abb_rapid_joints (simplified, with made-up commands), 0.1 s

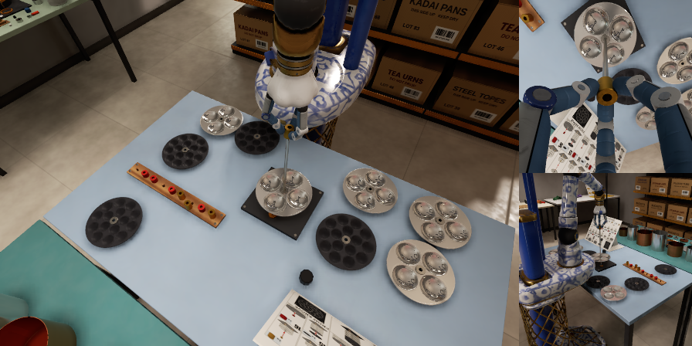R joints -33 9 -9 110 1 62 -94, 409 164 1097, -1 0 -100, -46 89 0, 15, tips 0 -16 146, 15 8 148, -12 7 146. Torso joints 584. Base. Camera 783 338 1515, -48 -33 -82, -53 85 -3
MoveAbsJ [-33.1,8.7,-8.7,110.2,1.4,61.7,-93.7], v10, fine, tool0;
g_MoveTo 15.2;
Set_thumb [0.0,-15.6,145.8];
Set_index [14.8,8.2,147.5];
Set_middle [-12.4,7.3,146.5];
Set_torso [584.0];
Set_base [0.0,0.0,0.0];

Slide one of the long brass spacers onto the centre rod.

MoveAbsJ [-31.9,10.2,-10.0,112.4,6.1,58.2,-98.7], v150, fine, tool0;
g_MoveTo 0.4;
Set_thumb [0.0,-11.1,143.9];
Set_index [2.9,1.9,142.3];
Set_middle [-5.3,6.3,143.5];
